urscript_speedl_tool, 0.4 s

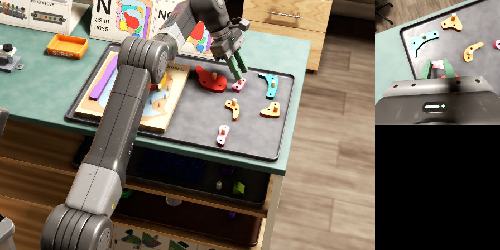R 181 1108 1395, 45 85 -26, -49 0 -87, 29. Base. Camera 1168, 2 69 72, 100 -2 0

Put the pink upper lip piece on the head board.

speedl(in_tool([-0.024, -0.003, 0.041, 0.00, 0.00, 0.00]), a=5)
rq_move(187)
set_base([0.000, 0.000, 0.000])
